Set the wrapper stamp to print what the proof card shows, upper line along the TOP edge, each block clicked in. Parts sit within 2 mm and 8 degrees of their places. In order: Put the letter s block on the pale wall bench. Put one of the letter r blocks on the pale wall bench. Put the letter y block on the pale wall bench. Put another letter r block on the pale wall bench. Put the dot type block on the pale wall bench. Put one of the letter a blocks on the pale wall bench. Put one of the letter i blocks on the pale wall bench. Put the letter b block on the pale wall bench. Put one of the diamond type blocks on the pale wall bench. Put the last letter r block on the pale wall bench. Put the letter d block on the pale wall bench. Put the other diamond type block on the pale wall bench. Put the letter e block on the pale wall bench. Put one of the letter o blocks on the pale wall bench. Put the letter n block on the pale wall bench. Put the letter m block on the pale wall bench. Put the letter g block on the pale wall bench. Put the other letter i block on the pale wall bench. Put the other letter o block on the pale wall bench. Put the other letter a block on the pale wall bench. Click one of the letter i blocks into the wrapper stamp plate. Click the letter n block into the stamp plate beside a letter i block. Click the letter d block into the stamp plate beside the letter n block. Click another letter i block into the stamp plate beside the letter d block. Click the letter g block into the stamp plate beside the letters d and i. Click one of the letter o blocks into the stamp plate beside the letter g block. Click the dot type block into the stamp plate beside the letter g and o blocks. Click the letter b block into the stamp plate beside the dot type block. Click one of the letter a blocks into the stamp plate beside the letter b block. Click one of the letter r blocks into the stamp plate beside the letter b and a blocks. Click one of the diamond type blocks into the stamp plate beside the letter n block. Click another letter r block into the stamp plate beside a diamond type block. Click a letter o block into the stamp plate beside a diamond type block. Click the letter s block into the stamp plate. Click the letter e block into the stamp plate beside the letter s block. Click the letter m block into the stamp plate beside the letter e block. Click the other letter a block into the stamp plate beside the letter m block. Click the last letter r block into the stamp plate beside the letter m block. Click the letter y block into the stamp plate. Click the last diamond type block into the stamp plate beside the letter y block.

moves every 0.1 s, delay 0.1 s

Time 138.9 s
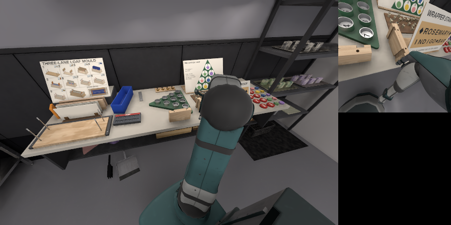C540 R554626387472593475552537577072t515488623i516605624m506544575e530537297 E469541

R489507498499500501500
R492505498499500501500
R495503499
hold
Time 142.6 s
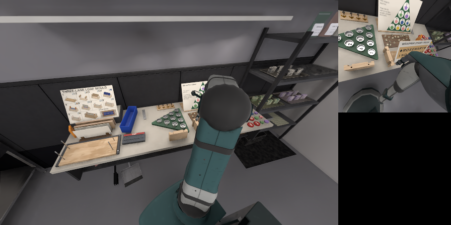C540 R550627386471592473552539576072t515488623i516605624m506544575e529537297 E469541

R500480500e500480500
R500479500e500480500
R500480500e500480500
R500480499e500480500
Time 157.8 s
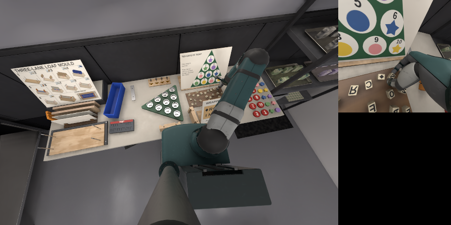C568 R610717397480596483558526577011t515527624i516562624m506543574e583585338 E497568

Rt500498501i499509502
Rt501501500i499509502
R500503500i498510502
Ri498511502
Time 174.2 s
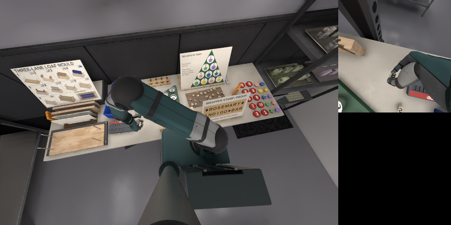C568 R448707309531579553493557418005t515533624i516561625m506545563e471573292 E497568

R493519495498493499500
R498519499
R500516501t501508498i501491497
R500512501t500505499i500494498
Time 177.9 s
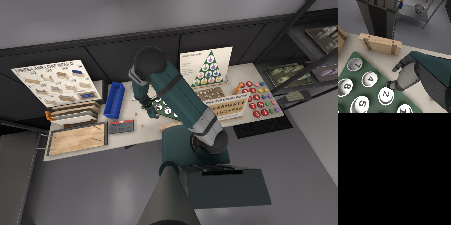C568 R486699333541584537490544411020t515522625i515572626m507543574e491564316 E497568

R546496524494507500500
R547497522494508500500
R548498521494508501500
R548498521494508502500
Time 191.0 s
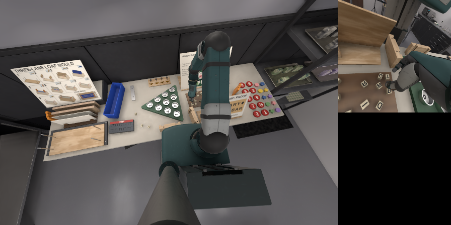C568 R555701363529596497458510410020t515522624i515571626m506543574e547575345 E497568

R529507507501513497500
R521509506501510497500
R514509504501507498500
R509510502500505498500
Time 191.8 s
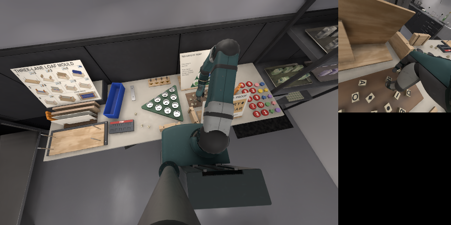C568 R568708366532594492442513419020t515522624i515571626m506543574e557583347 E497568

hold
hold
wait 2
R500507500t500505500i500494500
R500514500
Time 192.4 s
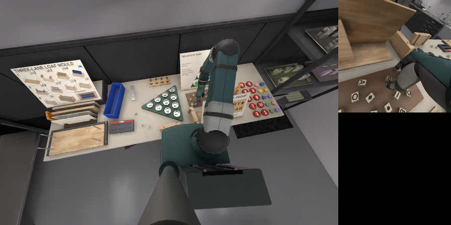C568 R567710366532594492442513419018t515523624i515570626m506543574e557584348 E497568

R500514500t500505500
R500511500t500504499i500495499m500500499
R500509500t500501500i500499500m500501500
R500507500
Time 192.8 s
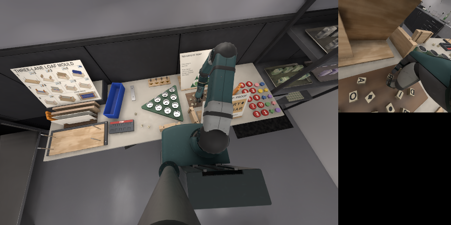C568 R567715366532594492442513419010t515529624i515564625m506543574e557588349 E497568

Ri500502500m500500501
R500501500
R500500500
hold
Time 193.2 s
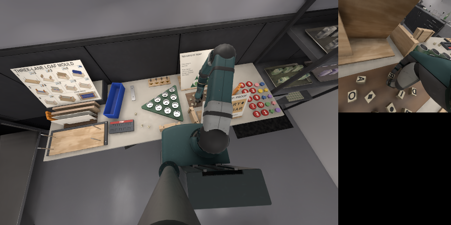C568 R567716366532594492442513419012t515528624i516566625m506543575e557589349 E497568

hold
Rt500505500i500496500
hold
Rt500505500i500496500
Rt500504500i500495500
Rt500504500
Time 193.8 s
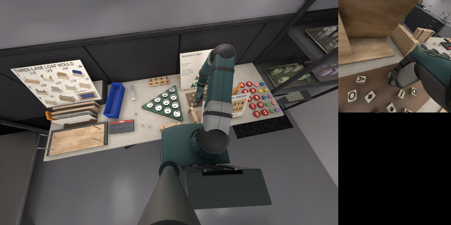C568 R567716366532594492442513419004t515533624i516561625m506543575e557589349 E497568

Rt500504500
Rt500503499i501497499m500500499
Rt500507497i501493497m500500497
Rt501510496i502490496
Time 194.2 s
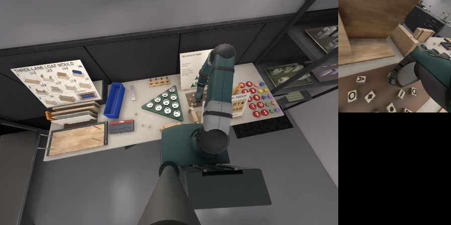C568 R567716366532594492442513419002t515534624i516559625m506544573e557589349 E497568

Rm500500497
R500494500m500500497
R500483500m500500497
R493474499501501498500m500500497
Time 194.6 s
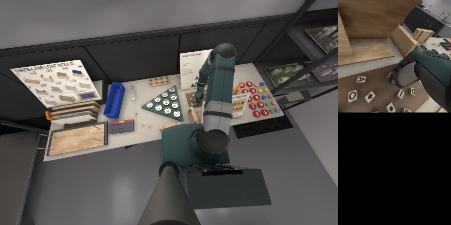C568 R567713366532594492442513419001t515535624i516559625m506544570e557586348 E497568

R480469497503502495500
R465473495505502492500m500500497
R453482493508503490500
R447491492510504489500
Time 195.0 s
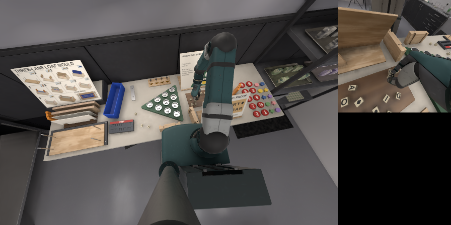C568 R550701364545589501442529424001t515535624i516559625m507544566e545572344 E497568

R446495491511504491500m500500497
R447498491512504493500
R448499492512505494500
R448500492512505496500m500501498
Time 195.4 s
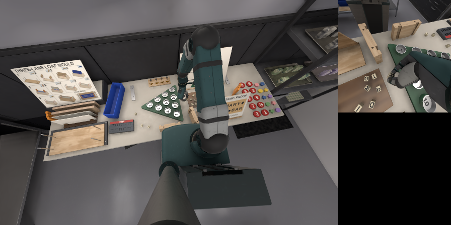C568 R526700360555583513442549435001t515535624i516559625m507544564e525565337 E497568

R448501493512506498500
R449501494512507499500
R449501494512508501500
R449501494512508502500
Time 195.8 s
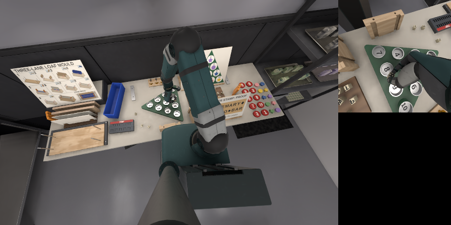C568 R502700356557579521436559451002t515535624i516559625m507545562e510563330 E497568

R448501494511509504500
R447501494511510505500
R446501494510511506500
R446501494509512508500
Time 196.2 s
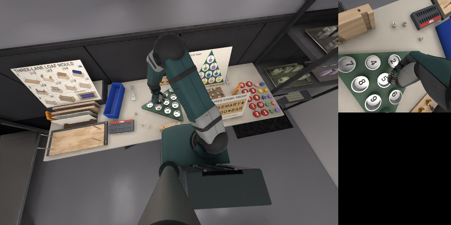C568 R481700354555580524427560469002t515535624i516559625m507545562e499563322 E497568

R446501494508513509500
R445501494507514510500
R445502493505514510500
R445503493504514511500
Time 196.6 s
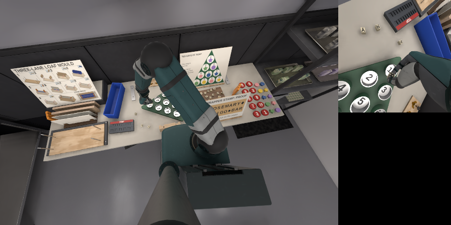C568 R458701350549585521415551490002t515535624i516559625m507545562e490565316 E497568

R445504494504515512500
R447506494503515513500
R448508493502515513500
R454513494501513512500
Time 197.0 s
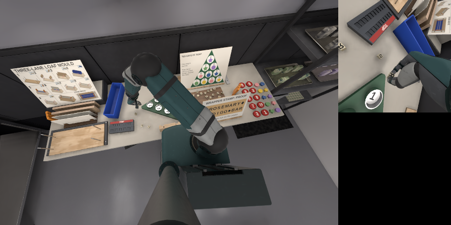C568 R432704347535593514407533514002t515535624i516559625m507545562e482571312 E497568

R464519495500510510500
R477522497500507507500
R490522499
R497519500
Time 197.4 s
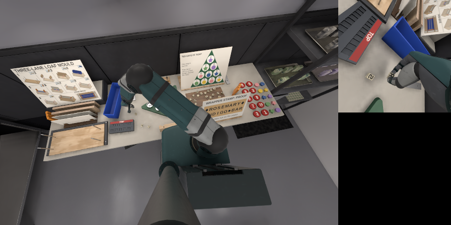C568 R424712346529595511406526522002t515535624i516559625m507545562e477580311 E497568

R499514500
R500511499
R500508499t502509498
R500505500
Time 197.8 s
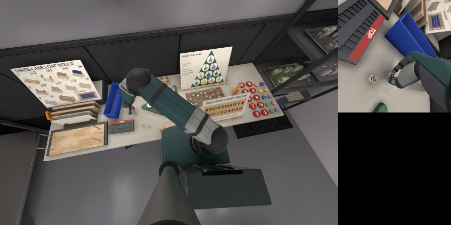C568 R423717345529595511406526522002t516535624i516559625m507545562e475584312 E497568

hold
hold
hold
hold
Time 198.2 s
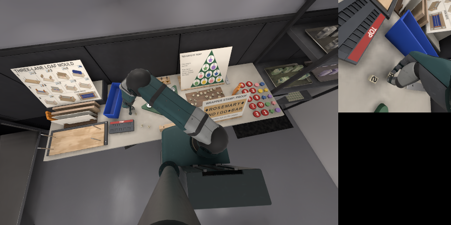C568 R423717346528595511406526522002t516535624i516559625m507545562e475584312 E497568

hold
Rt501505499i501495499
Rt499500500i500499500
Rt500498500i500502500
Rt500496500i500504500
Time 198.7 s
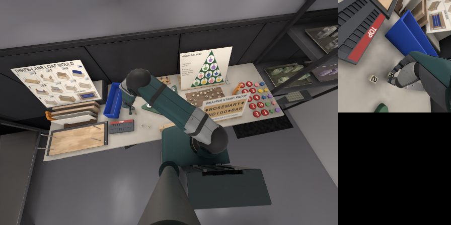C568 R423717346528595511406526522004t516533625i516560625m507545562e475584312 E497568

Rt500489500i499511500m500500502
Rt500489500i499511500m500497504
Rt499492500i499507500m500499509
Rm500499509
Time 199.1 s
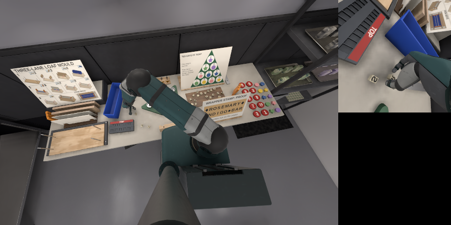C568 R423717345529595511406526522019t516523625i515571625m507543567e475584312 E497568

hold
Rm500501503
R500494500m500501502
R500483500
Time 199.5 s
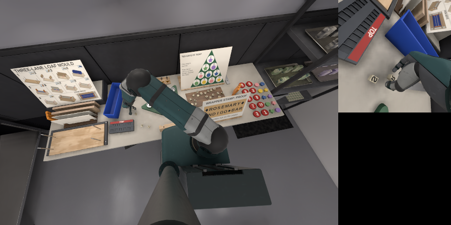C568 R423716345529595511406526522021t515522625i515571625m507544574e476584312 E497568

R507474502500501500500
R518469505500502500500
R531472508501504500500
R544480511501505500500
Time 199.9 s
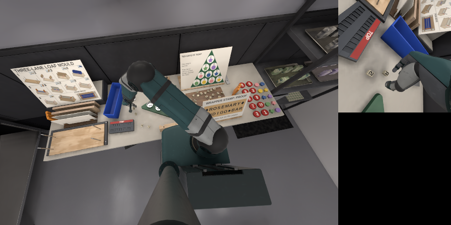C568 R431705347528595511406525525021t515522625i515571625m507544574e482572312 E497568

R551488513501506499500
R553493514500508499500
R554496515500508499500
R554497515501508499500
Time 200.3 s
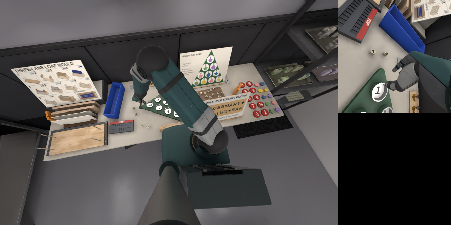C568 R456701354530595509410525537021t515522625i515571625m507544574e492563316 E497568

R554497515501509499500
R555498515501510499500
R555499515501510499500
R554498516501510499500
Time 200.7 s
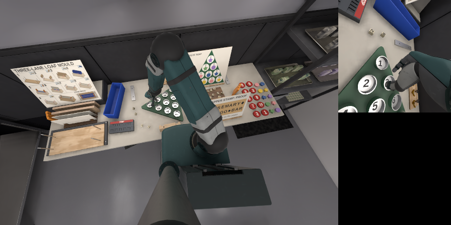C568 R478700360532595506417525550021t515522625i515571625m507544574e503559322 E497568

R555498516501511499500
R556499515501511499500
R556499515501511499500
R556499515501512499500
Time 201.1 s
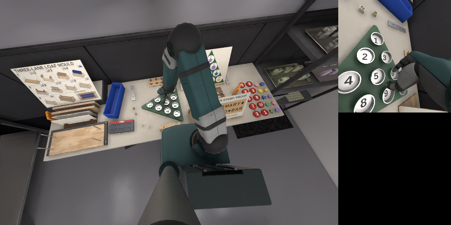C568 R499699365533594502426525562021t515522625i515571625m507544574e515557327 E497568

R556499516501512499500
R556500515501512499500
R556500515501512499500
R556500515501512499500
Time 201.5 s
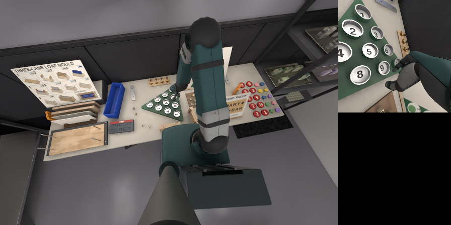C568 R524699372534594496441525577021t515522625i515571625m507544574e529556332 E497568

R557500515501512499500
R557501515500512499500
R557502515500512499500
R556503514501511498500
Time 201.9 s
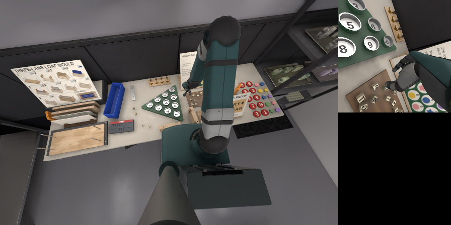C568 R548700378534593490456525586021t515522625i515571625m507544574e543558334 E497568

R553504513501510498500
R548506512501509499500
R540509510500507499500
R531510507500505499500
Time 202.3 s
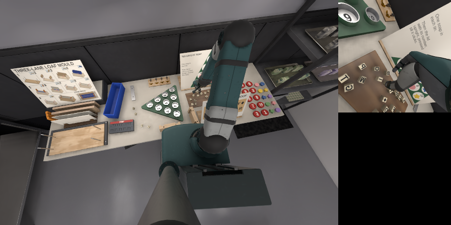C568 R564702383534593487467525591021t515522625i515571625m507544574e555562337 E497568

R521511504501503499500
R514511503501502499500
R508510502
R504508501500501500500
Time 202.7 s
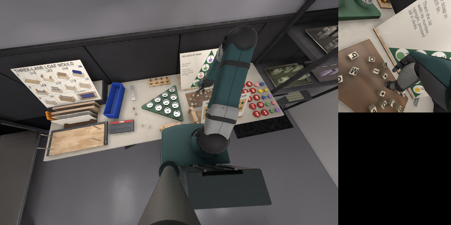C568 R571708384534593486470525592021t515522625i515571625m507544574e559567339 E497568

R502505500
hold
R500501499
hold
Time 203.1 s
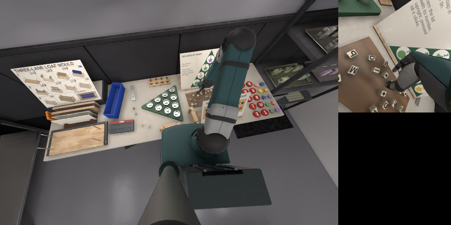C568 R571708384534593486471525592021t515522625i515571625m507544574e559568340 E497568

R500500500
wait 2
R500507500t500503500i500499500
R500514500500499500500t500507499i500495499m500500498
R500514500t500502500i500499500m499500500
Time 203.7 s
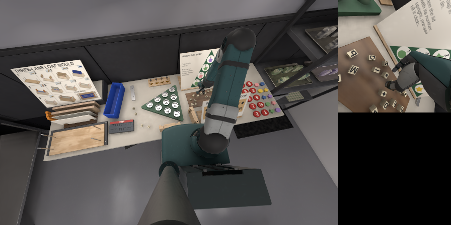C568 R571711384534593486471525592019t515523625i515571625m507544574e560570341 E497568

R500511500t500505499i500495499m500500499
R500509500t500499500i500501500m500500501
R500507500t500504499i500496499m500500499
Rt500499500i500501500m500500501
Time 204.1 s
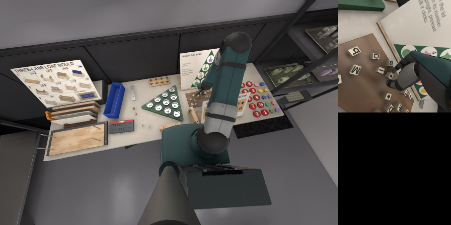C568 R571715384535593486470525592014t515527624i515568625m506544573e560574343 E497568

R500501500t500504500i500497500m500500499
Rt501507499i501494499m500500497
Rt501508498i501492498
Rt500496501i500502501m500500502
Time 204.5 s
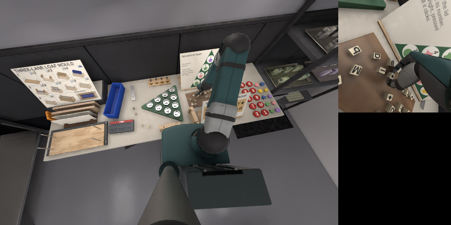C568 R571716384535593486470525592006t516532623i516563624m506544571e560574343 E497568

R500500500500500500500t499493502i499505502m500500502
Rt499492502m500500502
Rt499497500m500500501
Rt500507500i500494500
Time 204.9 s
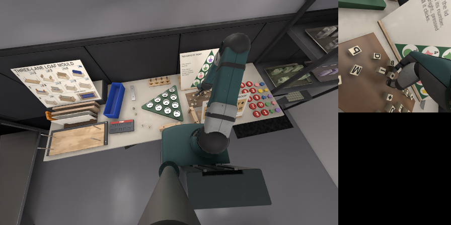C568 R571716384535593486470525592015t515526625i515568626m506544573e560574343 E497568

Rm500500501
Ri500493500
Rt500506500i500493500
Rt500504499i500495499
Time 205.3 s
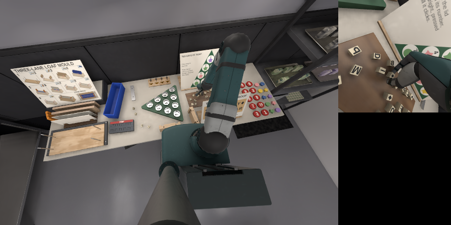C568 R571716384535593486470525592007t515531625i515563626m507544574e560574343 E497568

Rt501508497i502492497m500500498
Rt501512496i502489496m500500497
hold
R500498500i501488496m500500497
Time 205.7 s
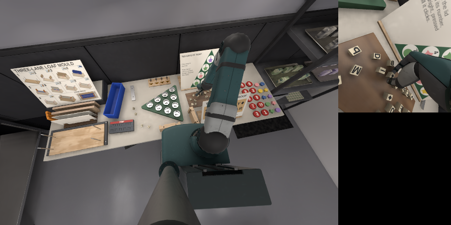C568 R571716384535593486470525592005t515533624i516562626m507544571e560574343 E497568

R500489500t501511497m500500497
R498479500m500500497
R490472497500501502500
R479470493499502503500t501512497m500500497
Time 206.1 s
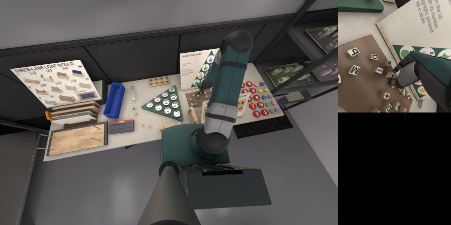C568 R569708384534593486471525592005t515533625i515561626m507544568e558567339 E497568

R465477490498502505500
R455486488497503507500
R451492487496503507500m500500497
R449495487495503507500
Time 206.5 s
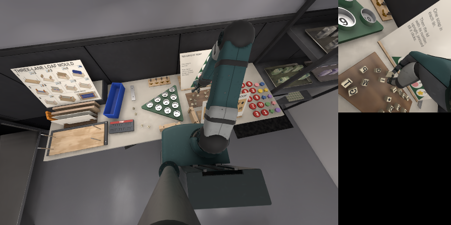C568 R552701378525595481472526592005t515533625i515561626m507544566e548559335 E497568

R448497487496503507500
R448499486496502506500m500501498
R448499486495502505500
R447499487495502505500
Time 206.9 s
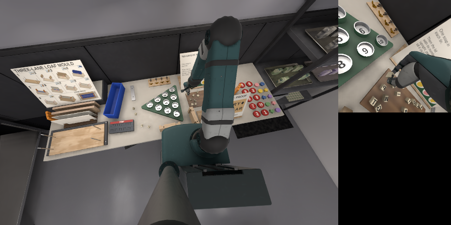C568 R530700372516595474473530592005t515533625i515561626m507545563e536557333 E497568

R447500487495502505500
R447501486495502504500
R446501486495502504500
R446501486494502503500
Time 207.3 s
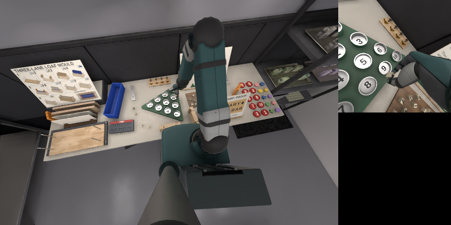C568 R510700366510594467473534590005t515533625i515561626m507545562e523557331 E497568

R447501485494502503500
R447500485495502502500
R447500485495502502500
R448501485495503501500
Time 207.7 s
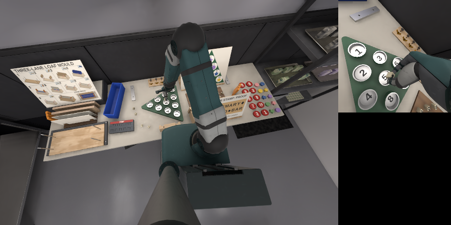C568 R488700360506591459474541588005t515533625i515561626m507545562e510559327 E497568

R448502486495504501500
R448501486495504500500
R448501485495504500500
R448502485496504499500
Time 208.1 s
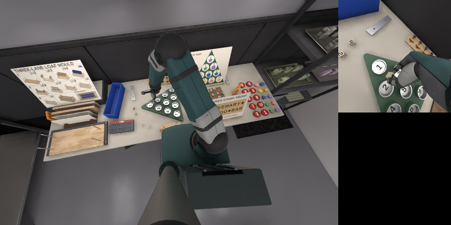C568 R463701352503587451480548585005t515533625i515561626m507545562e498563322 E497568

R448503485496505499500
R449503486496506499500
R449504486496506498500
R450505486496506498500
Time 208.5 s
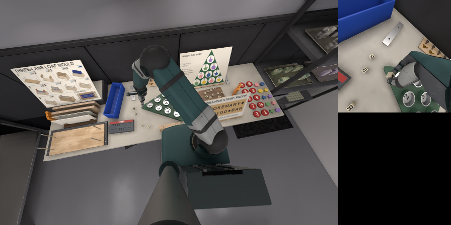C568 R440702346501584445488555583005t515533625i515561626m507545562e486571317 E497568

R451508486497506498500
R455512487498506498500
R465517490498505499500
R477520494499504499500
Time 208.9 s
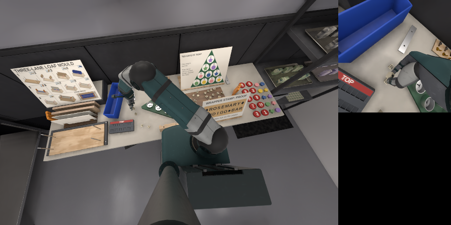C568 R423706340499581442496558581005t515533625i515561626m507545562e477583313 E497568

R489520497
R497518499
R500514500
R501511500
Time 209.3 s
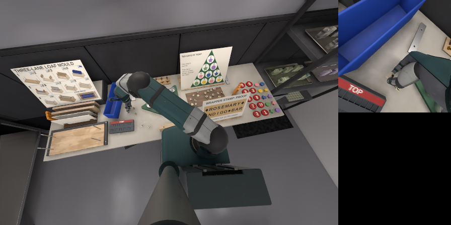C568 R418714339498581441498559581005t515533625i515561626m507545562e474591313 E497568

R500508500
R500506500
hold
R501501500
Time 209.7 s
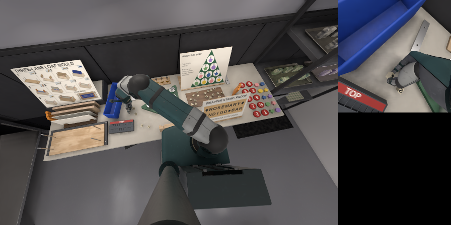C568 R418718339498581441498559581005t515533625i515561626m507545562e474593314 E497568

hold
hold
hold
Rt501506498i501494498
Rt500499500i500499500
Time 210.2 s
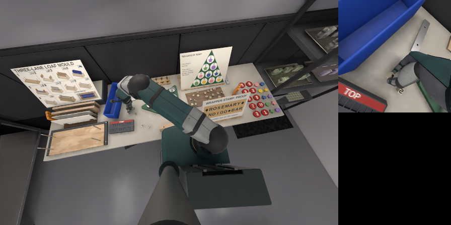C568 R418718339498581441498559581005t515533625i515562626m507545562e474593314 E497568

Rt500498500i500502500
Rt500496500i500504500
Rt501490500i500511500m500500502
Rt501490499i500512499m500497504
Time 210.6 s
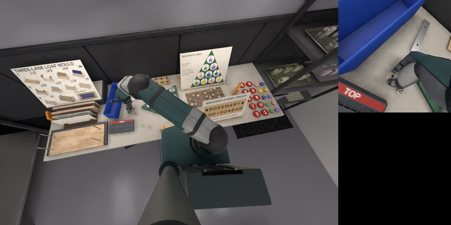C568 R418718339498581441498559581014t515525625i516565625m507545563e474593314 E497568

Rt500494500i499513500m500500506
Ri499512501m499500506
Rt500501500i499511501m499500506
Ri499511501m500500505
